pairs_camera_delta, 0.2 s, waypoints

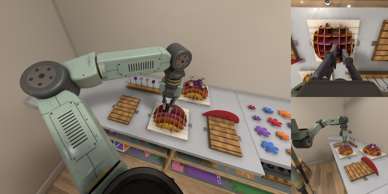R 104 45 541, 0 72 70, -95 -21 22, 14. Base. Camera 514, 0 -72 -70

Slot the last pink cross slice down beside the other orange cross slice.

position x=+1 y=-6 z=-6 rotation rx=+0.0 ry=+0.1 rz=-0.1 grip=+2 | base forward=+0 left=+0 turn_left=+0.0
